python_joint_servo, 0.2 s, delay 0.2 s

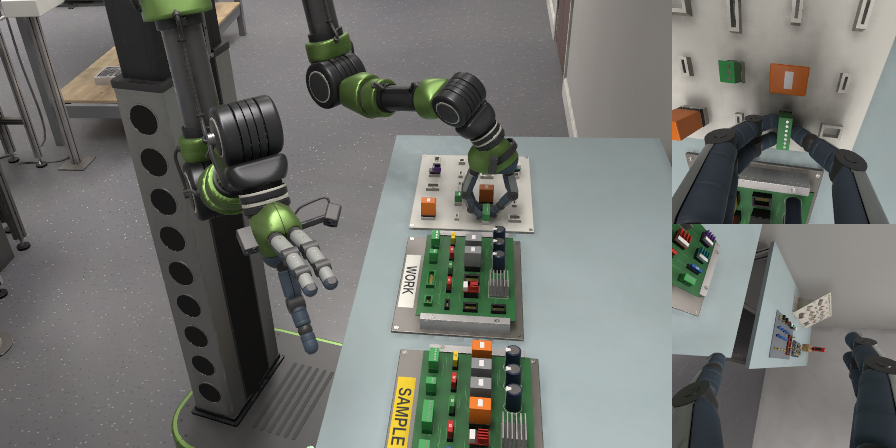R joints 44 6 129 1 -109 -1, 460 -582 257, 67 -62 -41, 30 -28 91, 126, tips 0 -75 146, 12 74 147, -12 74 147. L joints -26 6 99 -22 -76 -141, 511 50 23, -7 -2 -100, 97 22 -7, 10, tips 0 14 145, 12 -13 146, -12 -13 147. Torso joints 693. Base. Camera 775 -1138 787, -37 75 -54, 91 40 -8
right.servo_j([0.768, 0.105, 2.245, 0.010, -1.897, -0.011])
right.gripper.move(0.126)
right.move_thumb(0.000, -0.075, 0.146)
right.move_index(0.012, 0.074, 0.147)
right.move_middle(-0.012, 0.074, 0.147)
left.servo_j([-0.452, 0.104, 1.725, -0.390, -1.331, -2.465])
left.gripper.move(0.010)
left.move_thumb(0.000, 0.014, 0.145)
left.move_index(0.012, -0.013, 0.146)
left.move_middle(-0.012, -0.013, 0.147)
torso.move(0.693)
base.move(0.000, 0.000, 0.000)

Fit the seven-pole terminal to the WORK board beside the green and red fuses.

right.servo_j([0.769, 0.105, 2.245, 0.011, -1.897, -0.011])
left.servo_j([-0.454, 0.106, 1.741, -0.390, -1.348, -2.471])
left.gripper.move(0.000)
left.move_thumb(0.000, 0.007, 0.142)
left.move_index(0.012, -0.007, 0.144)
left.move_middle(-0.012, -0.006, 0.144)
